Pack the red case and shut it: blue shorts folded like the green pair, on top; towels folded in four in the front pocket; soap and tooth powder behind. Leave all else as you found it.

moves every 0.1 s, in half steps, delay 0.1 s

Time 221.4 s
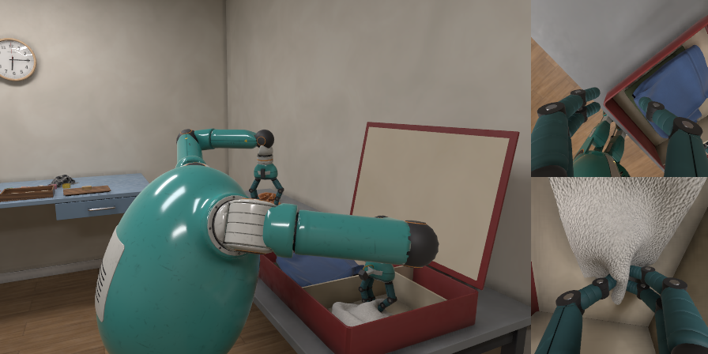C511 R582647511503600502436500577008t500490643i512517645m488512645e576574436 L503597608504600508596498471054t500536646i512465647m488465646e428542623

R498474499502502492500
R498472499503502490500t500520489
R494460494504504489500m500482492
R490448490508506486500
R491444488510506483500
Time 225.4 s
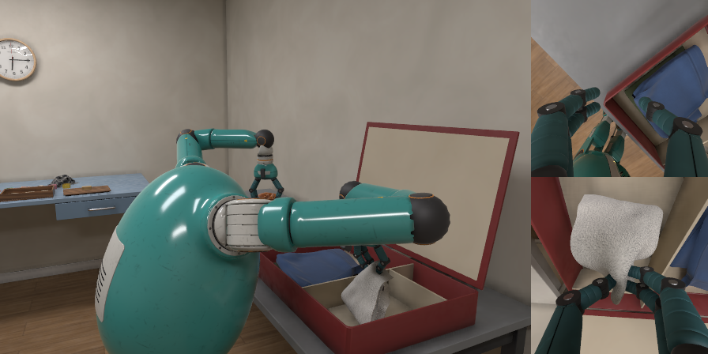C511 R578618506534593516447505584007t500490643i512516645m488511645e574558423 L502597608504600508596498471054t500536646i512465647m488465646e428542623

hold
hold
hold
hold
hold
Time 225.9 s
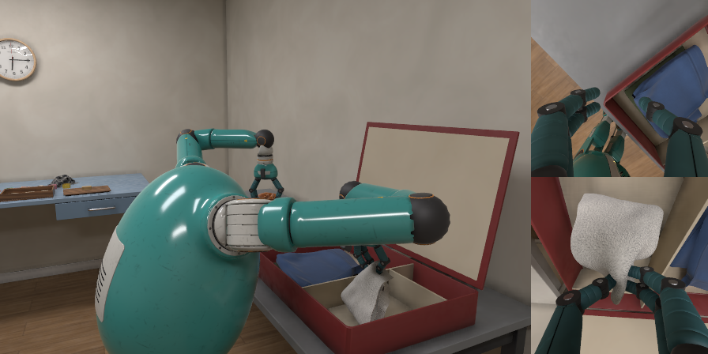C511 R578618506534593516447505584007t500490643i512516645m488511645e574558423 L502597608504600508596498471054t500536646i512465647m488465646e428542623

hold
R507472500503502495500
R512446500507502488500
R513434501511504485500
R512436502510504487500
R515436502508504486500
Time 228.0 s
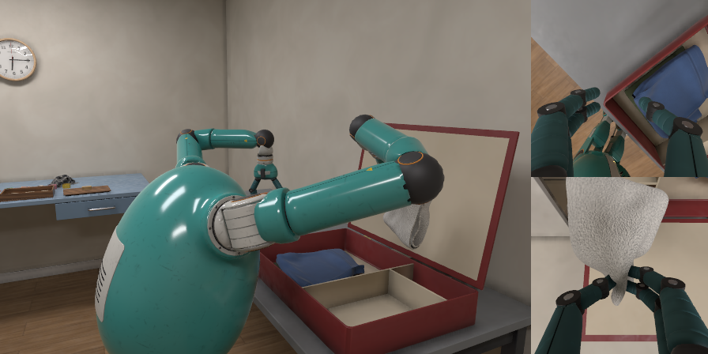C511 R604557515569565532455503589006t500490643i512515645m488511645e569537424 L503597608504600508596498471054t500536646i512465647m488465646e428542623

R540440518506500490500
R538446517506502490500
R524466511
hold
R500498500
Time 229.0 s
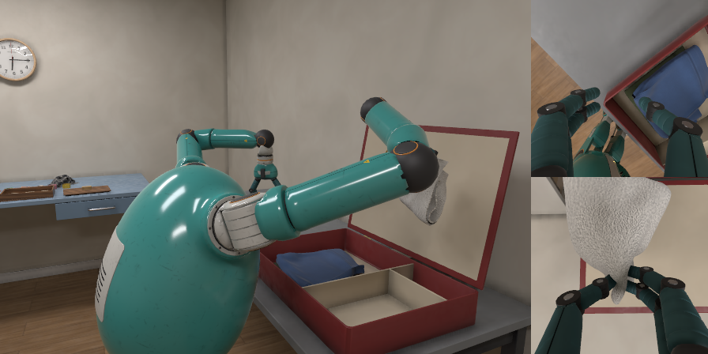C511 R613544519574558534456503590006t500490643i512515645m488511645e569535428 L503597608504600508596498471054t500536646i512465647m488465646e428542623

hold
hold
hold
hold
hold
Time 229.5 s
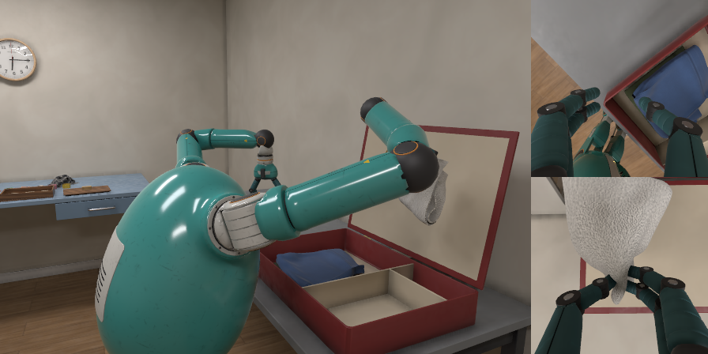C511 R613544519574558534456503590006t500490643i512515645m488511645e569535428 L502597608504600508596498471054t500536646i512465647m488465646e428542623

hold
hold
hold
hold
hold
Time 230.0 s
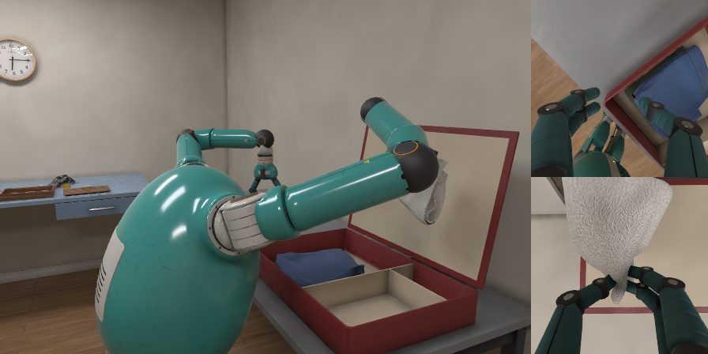C511 R613544519574558534456503590006t500490643i512515645m488511645e569535428 L502597608504600508596498471054t500536646i512465647m488465646e428542623

hold
hold
hold
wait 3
B500502500
B500504500
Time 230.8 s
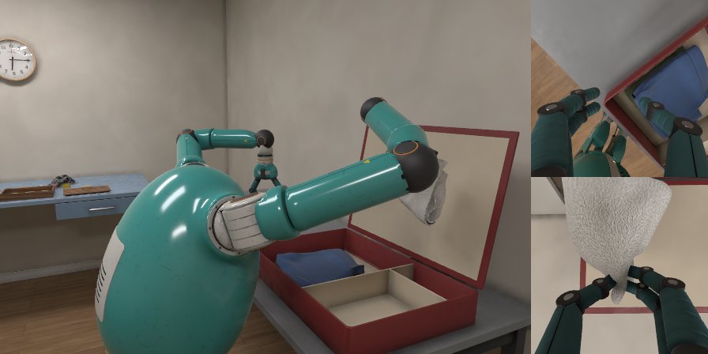C511 R613544519574558534456503590006t500490643i512515645m488511645e569535428 L502597608504600508596498471054t500536646i512465647m488465646e427542623

B500506500
B500508500
B500509500
B500511500
B500512500
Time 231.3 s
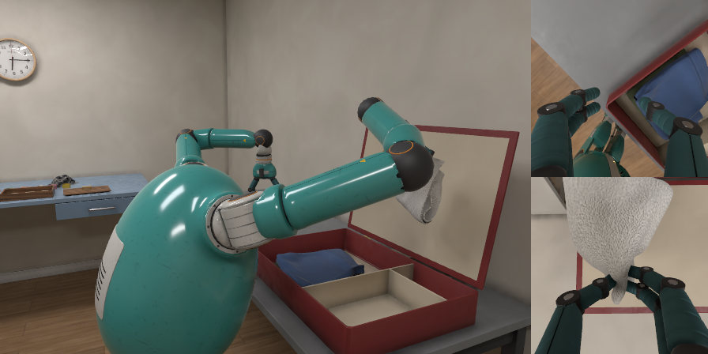C511 R611544522574558534456503590006t500490643i512515645m488511645e567535432 L501597612504600508596498471054t500536646i512465647m488465646e426542627

B500514501
B500516501
B500517500
B500519500
B500520500
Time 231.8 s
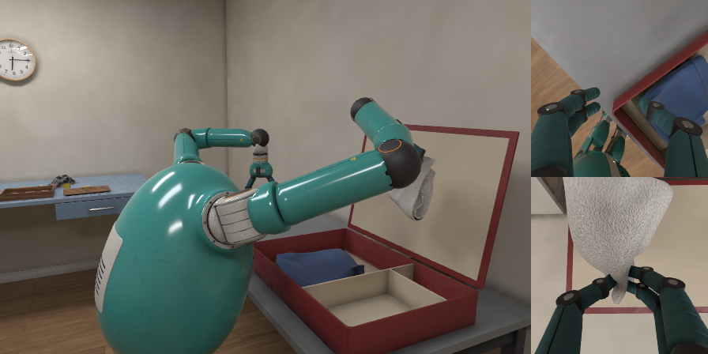C511 R608544530574558534456503590006t500490643i512515645m488511645e564535440 L497597620504600508596498471054t500536646i512465647m488465646e422542635

B500522500
B499523500
B499525501
B500526501
B500527500
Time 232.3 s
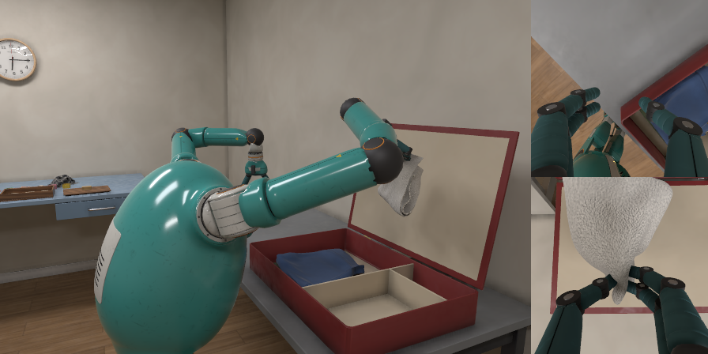C511 R602544542574558535456503590006t500490643i512515645m488511645e558535452 L491597631504600508596498471054t500536646i512465647m488465646e416542646

B500528500
B500530500
B500531501
B500532501
B500533501
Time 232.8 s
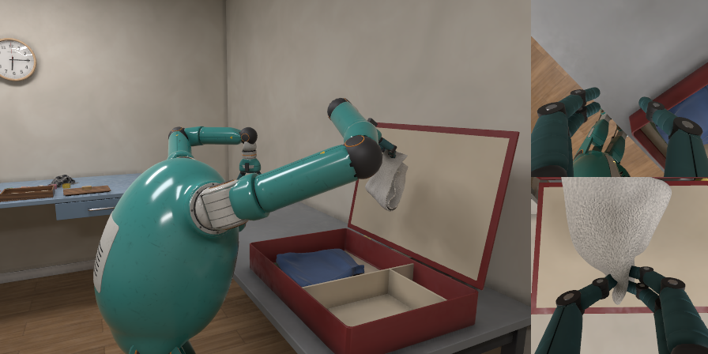C511 R595544557574558535456503590006t500490643i512515645m488511645e552535467 L485597646504600508596498471054t500536646i512465647m488465646e409542661

B499534500
B499535500
B500536500
B500537501
B500538501
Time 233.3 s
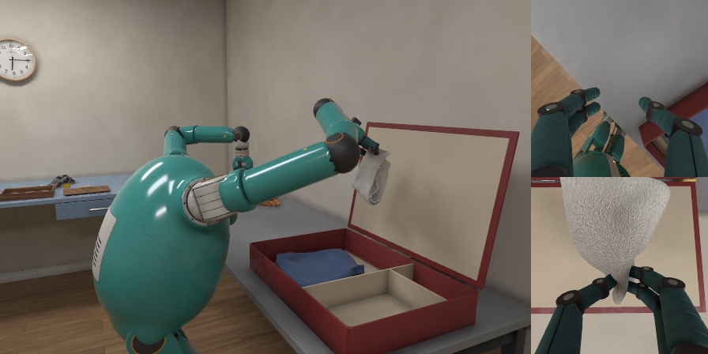C511 R587544574574557535455503589006t500490643i512515645m488511645e543535484 L476597663504600508596498472054t500536646i512465647m488465646e401542678

B500538501
B500539500
R500500500 B499539500
B499540501
B500540501
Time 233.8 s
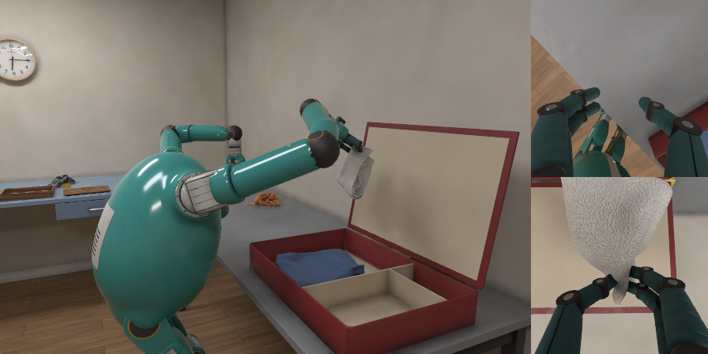C511 R578544593574558535455503589006t500490643i512515645m488511645e534535504 L467597682504600508596498472054t500536646i512465647m488465646e391542697

B500541500
B500541500
B500541501
B500541501
B499542501
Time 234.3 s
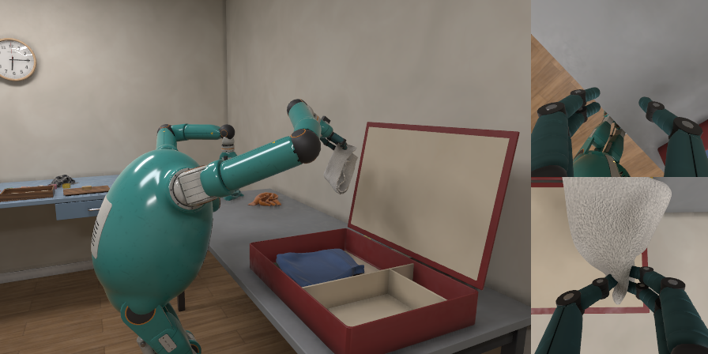C511 R569544614574558535455503589006t500490643i512515645m488511645e525535524 L457597702504600508596498472054t500536646i512465647m488465646e381542718

B499542500
B500541500
B500541501
B500541501
B500540501
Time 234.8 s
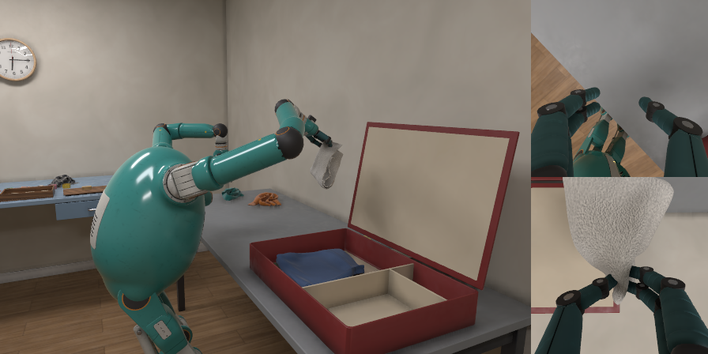C511 R559544634574558535455503589006t500490643i512515645m488511645e515535545 L447597722504600508596498472054t500536646i512465647m488465646e371542738

B500540500
B499540500
B499539501
B500538501
B500538501
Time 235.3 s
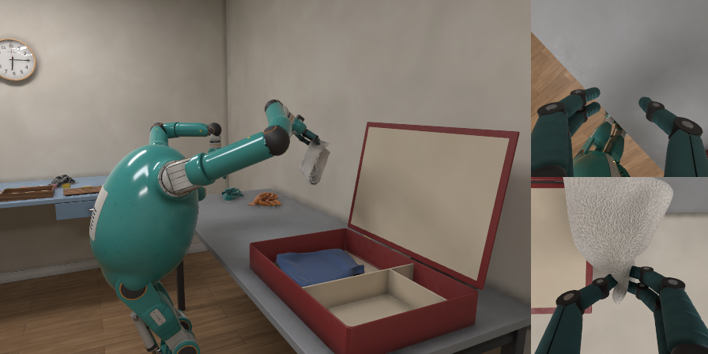C511 R549544654574558536455503589006t500490643i512515645m488511645e506535564 L437597742504600508596498472054t500536646i512465647m488465646e362542757

B500538500
B500537500
B500536500
B499534501
B499533501
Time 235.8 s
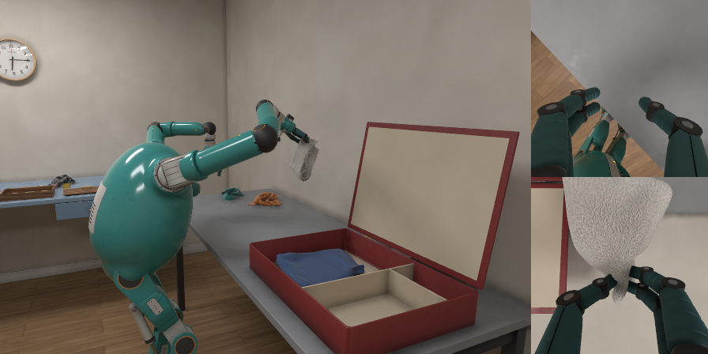C511 R541544672574558536455503589006t500490643i512515645m488511645e498535582 L429597760504600508596498473054t500536646i512465647m488465646e353542775

B500533501
B500532500
B500531500
B500529500
B500528501
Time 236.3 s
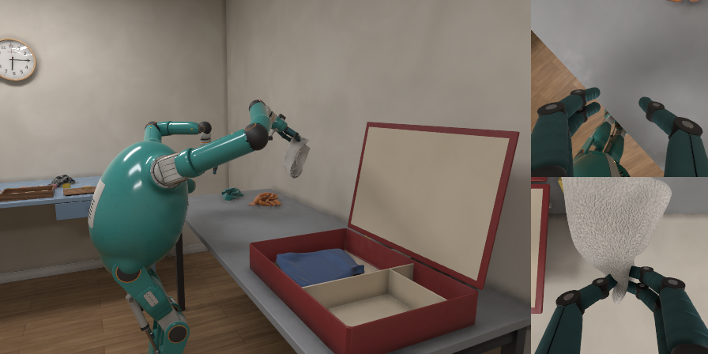C511 R533544688574558536454503589006t500490643i512515645m488511645e490535597 L421597776504600508596498473054t500536646i512465647m488465646e345542790

B500527501
B500526500
B500524500
B499523500
B499521501
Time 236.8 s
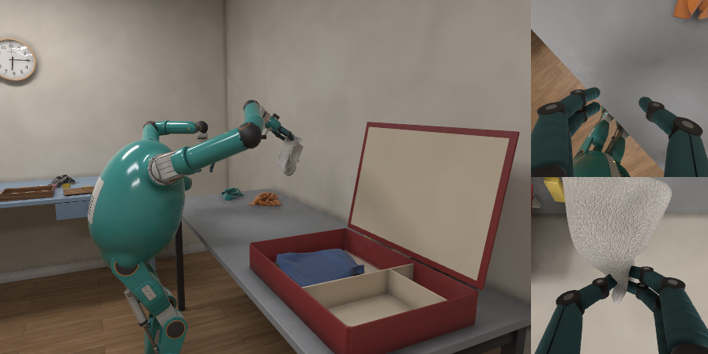C511 R527544701574558536454503589006t500490643i512515645m488511645e484535610 L415597788504600508596498473054t500536646i512465647m488465646e339542802

B500520500
B500518500
B500517500
B500515501
B500514500
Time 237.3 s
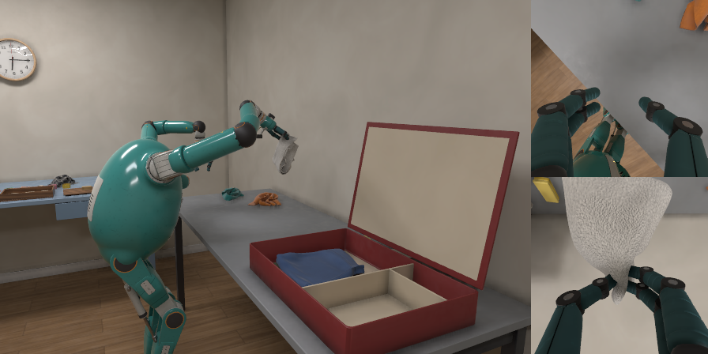C511 R522544710573558536454503589006t500490643i512515645m488511645e480535619 L410597797504600508596498473054t500536646i512465647m488465646e334542811

B500512500
B500510500
B500508500
B500507500
B500505500
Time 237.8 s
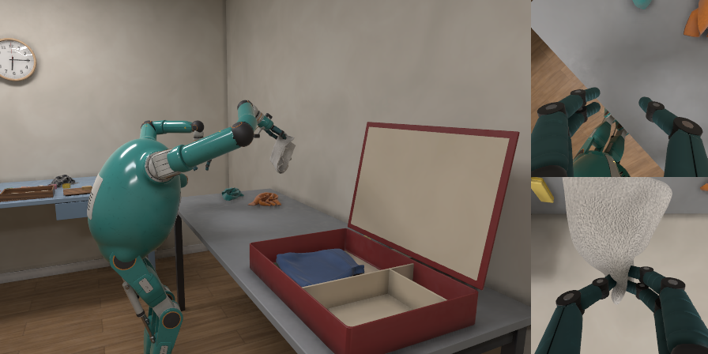C511 R520544715573558536454503589006t500490643i512515645m488511645e478535623 L408597803504600508596498473054t500536646i512465647m488465646e332542815

B500504500
hold
hold
hold
R477526487501502503500
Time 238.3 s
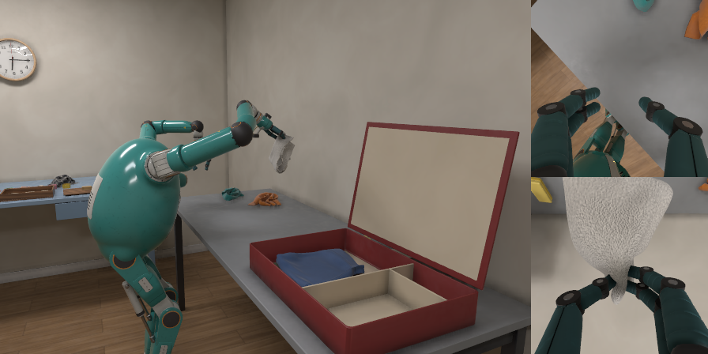C511 R519544717573558536454503589006t500490643i512515645m488511645e478535624 L407597804504600508596498473054t500536646i512465647m488465646e332542816

R452552475500502504500
R443562470500502504500
R443560470500502504500
R442560472499502506500
R444560473499502506500
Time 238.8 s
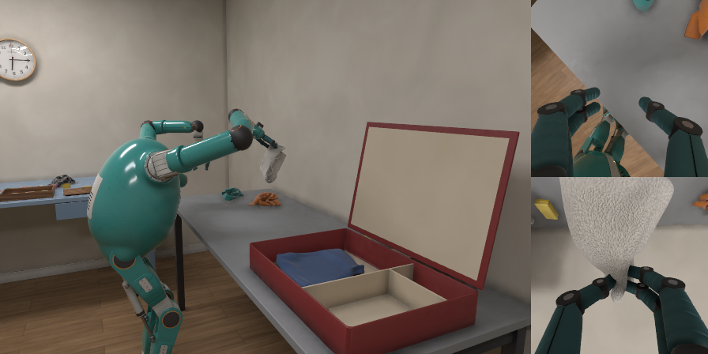C511 R507558710572560535455502589006t500490643i512515645m488511645e477539617 L407597804504600508596498473054t500536646i512465647m488465646e332542816

R445562471499502506500
R445562471500502504500e498510483
R443560470500502504500e498508487
R449556473499504506500e502510492
R468536484
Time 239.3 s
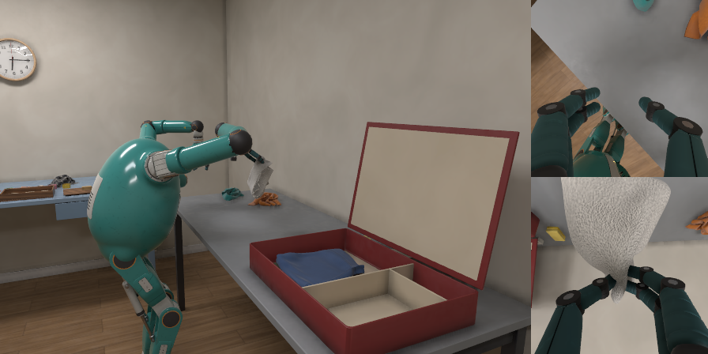C511 R491575702570563533457500590006t500490643i512515645m488511645e477543613 L407597804504600508596498473054t500536646i512465647m488465646e332542816

R489512496
hold
hold
hold
hold
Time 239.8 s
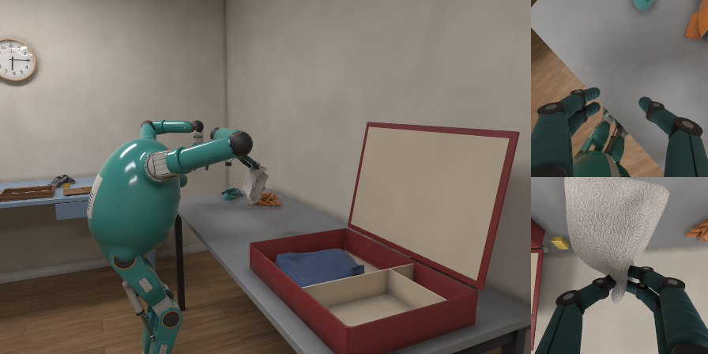C511 R489578701570564532458500591006t500490643i512515645m488511645e478543613 L407597804504600508596498473054t500536646i512465647m488465646e332542816

hold
hold
hold
hold
hold
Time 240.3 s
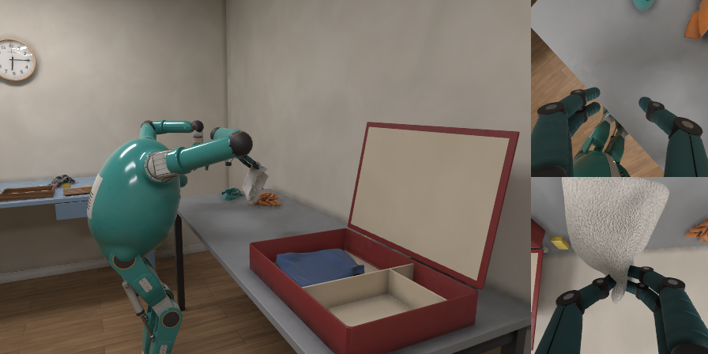C511 R489578701570564532458500591006t500490643i512515645m488511645e478543613 L407597804504600508596498473054t500536646i512465647m488465646e332542816

hold
hold
hold
hold
hold
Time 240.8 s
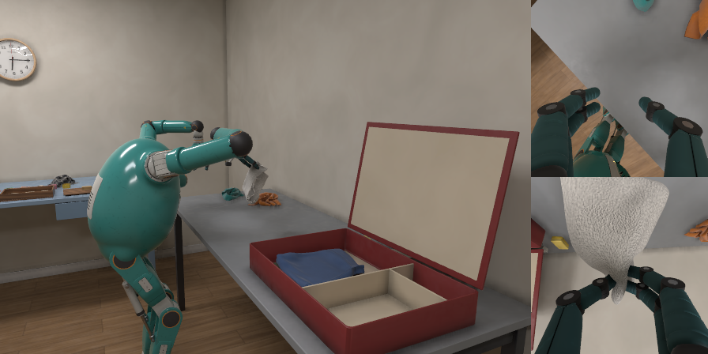C511 R489578701570564532458500591006t500490643i512515645m488511645e478543613 L407597804504600508596498473054t500536646i512465647m488465646e332542816

hold
hold
hold
hold
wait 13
R499498502500488500500 L513498489489496499500
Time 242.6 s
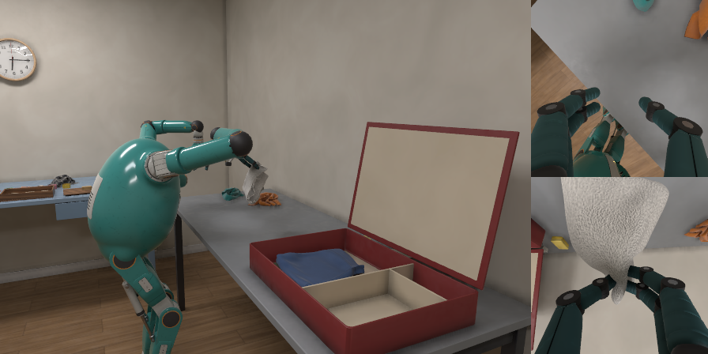C511 R489578701570564532458500591006t500490643i512515645m488511645e478543613 L407597804504600508596498473054t500536646i512465647m488465646e332542816

R499496502500478500500 L527496476479492497500
R499498502502474501500 L534494473476492498500
R498498503502474501500i500482493 L534496473476492498500
R498496503500474500500 L531496474474490497500
R500496504500474500500 L531496474474490497500
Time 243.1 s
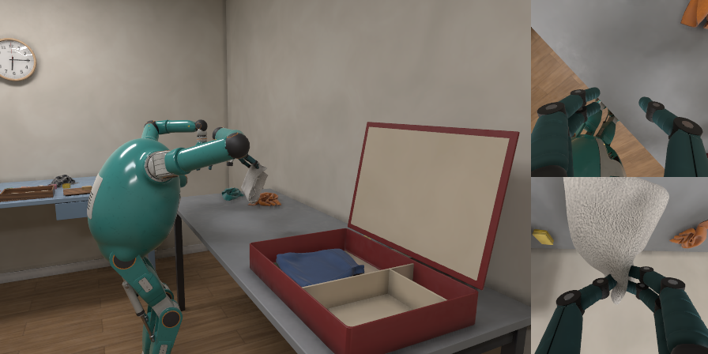C511 R488577702562564546440500580006t500490642i512516646m488511645e474544603 L414596797505599489598493481054t500536646i512465647m488465646e338542818

R500496504500474500500m500482492 L533496475476490498500
R501498503500474500500 L534496473476492498500
R499498502500474500500 L532496472474492497500
R498498503500472500500 L532496472474490497500
R500496504500472500500t500520490 L531496474474490497500
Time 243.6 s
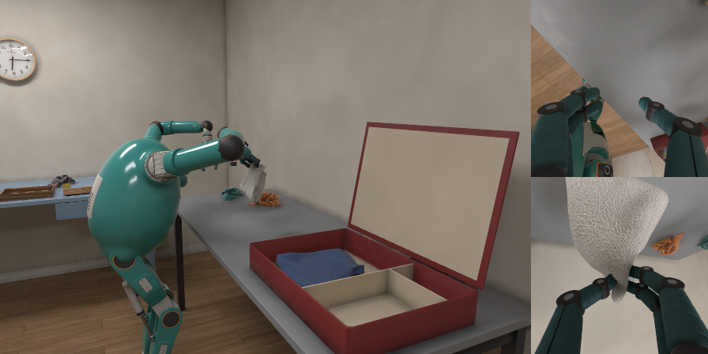C511 R488576703549564559423500564006t500490642i512516646m488511645e469545594 L423595789509594467599488492054t500536646i512465647m488465646e344543819

R500496504500474500500 L531496474474492497500t500499500i500501500m500501500
R500498504500474500500i500481492 L533498475476492498500
R500498504502472501500m500481491 L533498475476490498500
R501496503500472500500t500520489i500480491 L532498472474490497500
R498496503500474500500 L532496472474490497500
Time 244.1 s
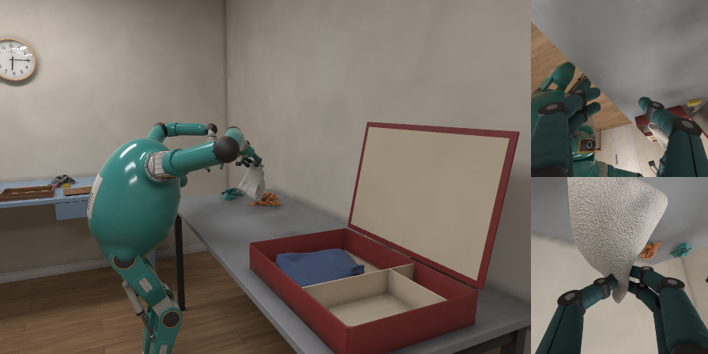C511 R487576705532564570409500542005t500491642i512516646m488511646e466546589 L432594781514584447599485504053t500536646i512466647m488466646e349546820

R500498504500474500500 L532496472476492498500
R500498504500474500500 L531498474476490498500e515506502
R500496504500472500500 L531498474474490497500e515506502
R499496506500472500500 L531496474474490497500
R499498506500474500500 L531498474474490497500
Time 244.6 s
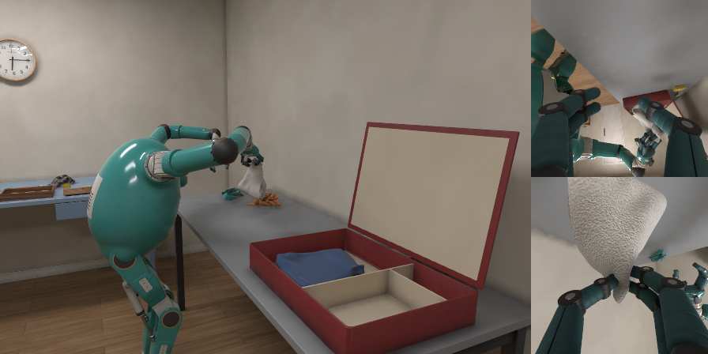C511 R487574706515564575402500519005t500492642i512516646m488512646e466547589 L440593773521569431598486516053t500536646i512466647m488466646e354548821

R500498504500474500500 L532498472474492497500t500499500i500501500
R500498504500472500500 L530498471476492498500
R499498506500472500500e513508514 L530498471476490498500
R500498504500474500500 L532498472474490497500
R499496506501474498500 L532498472474490497500
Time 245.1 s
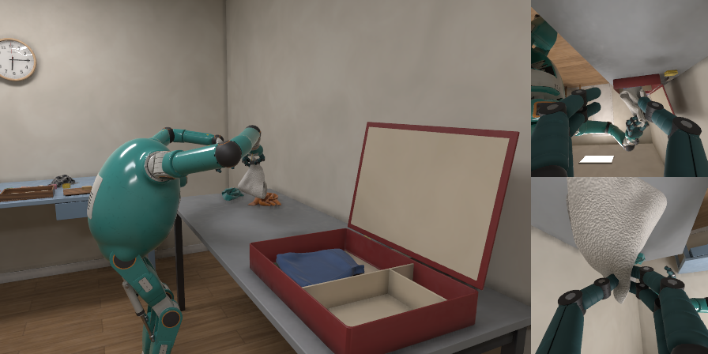C511 R486574708496564577400499495005t500492642i512516646m488512646e469550592 L449592765529551419596490528052t500535646i512466647m488466646e359554822

R500496507501474498500 L532498472474490497500
R501498505500474500500 L530498471476490498500t500499500i500501500
R500498504500472500500 L532498472476490498500m500501500
R499498506500472500500 L532498472474492497500e521524500
R499498506500474500500 L531500474474492497500
